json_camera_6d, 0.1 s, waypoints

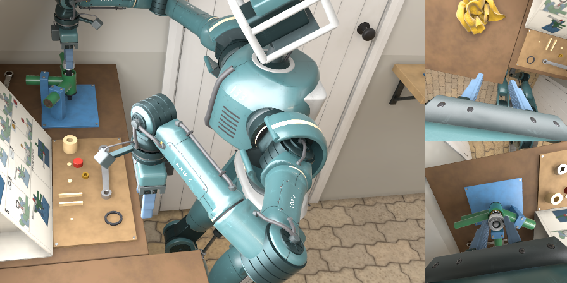R -430 -242 1540, -15 75 64, 30 66 -69, 33. L -132 112 998, -16 75 64, -23 -66 71, 56. Base. Camera 1040, 16 -75 -64
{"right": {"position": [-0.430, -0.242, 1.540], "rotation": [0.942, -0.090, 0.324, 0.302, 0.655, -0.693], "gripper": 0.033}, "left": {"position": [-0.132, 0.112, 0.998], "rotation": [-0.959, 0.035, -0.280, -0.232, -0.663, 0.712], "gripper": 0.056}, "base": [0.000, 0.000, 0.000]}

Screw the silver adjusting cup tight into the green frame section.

{"right": {"position": [-0.431, -0.238, 1.544], "rotation": [0.941, -0.090, 0.325, 0.302, 0.656, -0.692], "gripper": 0.001}, "left": {"position": [-0.131, 0.112, 0.999], "rotation": [-0.962, 0.033, -0.273, -0.225, -0.662, 0.715], "gripper": 0.056}, "base": [0.001, 0.001, -0.001]}
